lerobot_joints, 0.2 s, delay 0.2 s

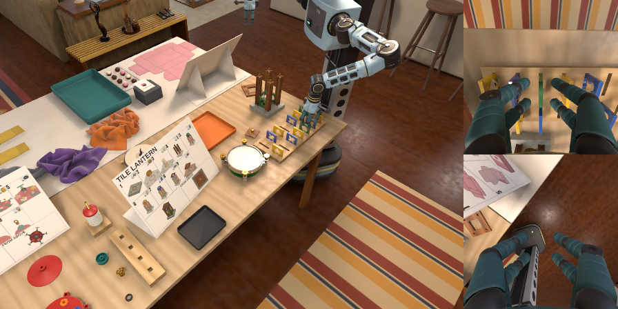R joints 101 82 -89 124 -82 99 -29, 379 -319 275, 1 0 -100, -31 -95 0, 36, tips 19 -26 131, 19 26 131, -19 26 131, -19 -25 131. L joints 64 105 -91 122 -99 65 50, 298 446 94, 0 0 -100, 86 51 0, 31, tips 19 23 131, 19 -24 131, -19 -24 131, -19 23 131. Torso joints 742. Base. Camera 979 1539 1157, -17 -67 -72, -97 26 -1
{"right_j1.pos": 101.2, "right_j2.pos": 81.6, "right_j3.pos": -89.0, "right_j4.pos": 123.7, "right_j5.pos": -82.0, "right_j6.pos": 98.6, "right_j7.pos": -29.4, "right_grip.pos": 32, "right_thumb_x.pos": 18.6, "right_thumb_y.pos": -26.0, "right_thumb_z.pos": 131.2, "right_index_x.pos": 18.6, "right_index_y.pos": 26.2, "right_index_z.pos": 131.3, "right_middle_x.pos": -18.6, "right_middle_y.pos": 25.9, "right_middle_z.pos": 131.1, "right_ring_x.pos": -18.6, "right_ring_y.pos": -25.5, "right_ring_z.pos": 130.8, "left_j1.pos": 64.4, "left_j2.pos": 105.2, "left_j3.pos": -91.1, "left_j4.pos": 122.3, "left_j5.pos": -98.9, "left_j6.pos": 64.7, "left_j7.pos": 50.0, "left_grip.pos": 28, "left_thumb_x.pos": 18.6, "left_thumb_y.pos": 23.2, "left_thumb_z.pos": 131.4, "left_index_x.pos": 18.6, "left_index_y.pos": -23.8, "left_index_z.pos": 130.9, "left_middle_x.pos": -18.6, "left_middle_y.pos": -23.7, "left_middle_z.pos": 130.9, "left_ring_x.pos": -18.6, "left_ring_y.pos": 23.4, "left_ring_z.pos": 130.8, "t1.pos": 741.9, "forward.pos": 0.0, "left.pos": 0.0, "turn_left.pos": 0.0}

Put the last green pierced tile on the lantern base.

{"right_j1.pos": 101.2, "right_j2.pos": 81.5, "right_j3.pos": -89.0, "right_j4.pos": 123.7, "right_j5.pos": -82.0, "right_j6.pos": 98.6, "right_j7.pos": -29.4, "right_grip.pos": 32, "right_thumb_x.pos": 18.6, "right_thumb_y.pos": -26.4, "right_thumb_z.pos": 131.0, "right_index_x.pos": 18.6, "right_index_y.pos": 26.5, "right_index_z.pos": 130.8, "right_middle_x.pos": -18.6, "right_middle_y.pos": 25.2, "right_middle_z.pos": 130.9, "right_ring_x.pos": -18.6, "right_ring_y.pos": -25.7, "right_ring_z.pos": 130.8, "left_j1.pos": 62.7, "left_j2.pos": 102.8, "left_j3.pos": -93.0, "left_j4.pos": 120.6, "left_j5.pos": -100.8, "left_j6.pos": 61.6, "left_j7.pos": 50.7, "left_grip.pos": 28, "left_thumb_x.pos": 18.6, "left_thumb_y.pos": 24.0, "left_thumb_z.pos": 131.3, "left_index_x.pos": 18.6, "left_index_y.pos": -23.9, "left_index_z.pos": 130.9, "left_middle_x.pos": -18.6, "left_middle_y.pos": -23.7, "left_middle_z.pos": 130.9, "left_ring_x.pos": -18.6, "left_ring_y.pos": 22.7, "left_ring_z.pos": 130.7, "t1.pos": 741.8, "forward.pos": 0.0, "left.pos": 0.0, "turn_left.pos": 0.0}
